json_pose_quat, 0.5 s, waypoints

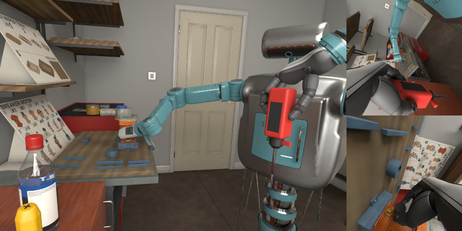R 507 -542 94, -47 -77 -42, 85 -52 0, 11, tips 15 29 125, 16 66 126, 7 44 69. L 504 146 324, 39 -11 -91, 21 98 -3, 36, tips 16 -21 124, 21 -72 125, 5 -71 126. Base. Camera 973 330 392, -64 -74 -19, -76 65 3
{"right": {"position": [0.507, -0.542, 0.094], "rotation": [0.264, 0.736, 0.411, -0.468], "gripper": 0.011, "thumb": [0.015, 0.029, 0.125], "index": [0.016, 0.066, 0.126], "middle": [0.007, 0.044, 0.069]}, "left": {"position": [0.504, 0.146, 0.324], "rotation": [0.205, 0.098, 0.973, -0.038], "gripper": 0.036, "thumb": [0.016, -0.021, 0.124], "index": [0.021, -0.072, 0.125], "middle": [0.005, -0.071, 0.126]}, "base": [0.000, 0.000, 0.000]}

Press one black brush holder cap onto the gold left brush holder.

{"right": {"position": [0.497, -0.559, 0.070], "gripper": 0.000, "thumb": [0.016, 0.035, 0.124], "index": [0.016, 0.060, 0.124]}, "left": {"position": [0.504, 0.146, 0.325], "gripper": 0.021, "thumb": [0.018, -0.048, 0.116], "index": [0.020, -0.053, 0.120], "middle": [0.005, -0.065, 0.124]}}
